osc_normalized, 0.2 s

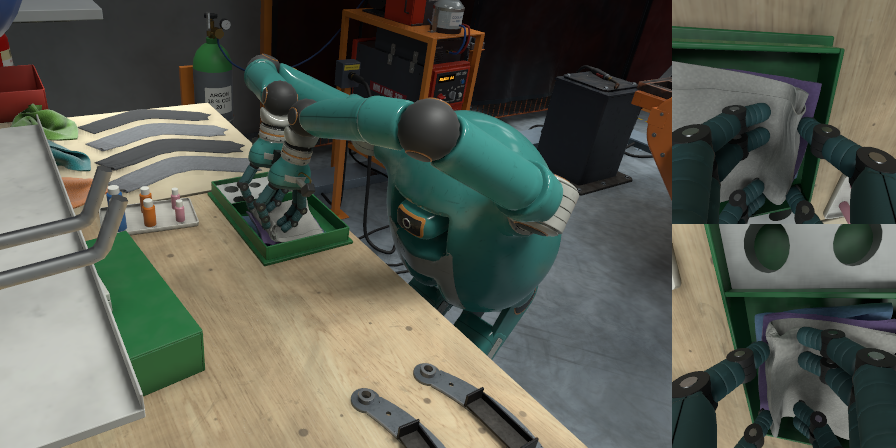R 407 -239 53, 23 5 -97, -97 12 -22, 22, tips 0 -21 145, 12 19 147, -12 19 146. L 423 -150 54, 23 -9 -97, 96 -12 24, 22, tips 0 20 145, 12 -19 146, -12 -19 147. Base. Camera 978 697 654, -56 -66 -51, -79 61 7

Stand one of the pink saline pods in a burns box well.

[0.006, -0.004, 0.079, -0.003, 0.010, -0.001, 0.64, 0.000, 0.000, 0.000, 0.000, 0.000, 0.000, 0.000, 0.000, 0.000, 0.005, 0.005, 0.075, 0.007, 0.015, 0.007, 0.65, 0.000, 0.000, 0.000, 0.000, 0.000, 0.000, 0.000, 0.000, 0.000, 0.000, 0.000, 0.000]
